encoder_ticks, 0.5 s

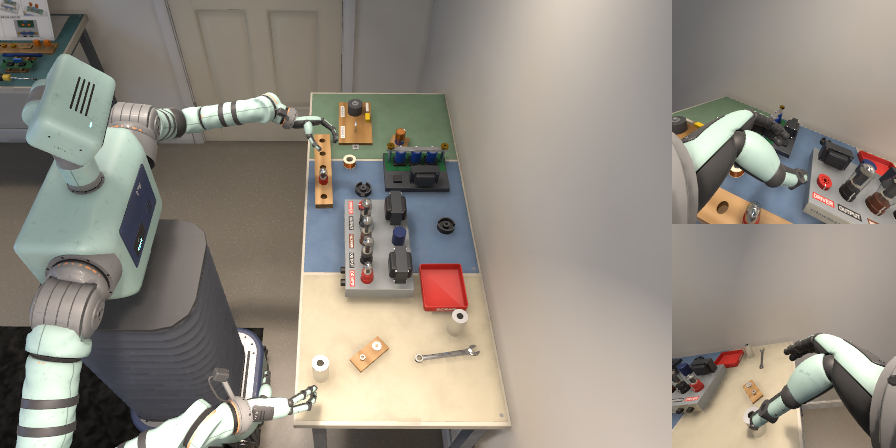R joints -12 61 12 127 83 -47 74, 409 -309 268, 28 77 -57, 94 -34 0, 81, tips 13 -10 103, 18 89 104, 3 90 105. L joints -6 48 15 106 75 -44 68, 470 425 217, 54 -67 -50, -78 -63 0, 47, tips 13 -9 105, 18 -69 105, 3 -69 105. Torso joints 327. Base. Camera 498 -657 1262, 0 60 -80, 100 0 0
1915,2746,2181,3488,2991,1514,2889,81,13,-10,103,18,89,104,3,90,105,1975,2593,2215,3259,2902,1550,2818,47,13,-9,105,18,-69,105,3,-69,105,327,0,0,2048

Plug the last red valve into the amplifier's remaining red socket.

1914,2745,2181,3488,2990,1514,2889,81,13,-10,103,18,89,104,3,90,105,1988,2544,2231,3004,3313,1494,2286,47,13,-9,105,18,-69,105,3,-69,105,328,0,0,2048
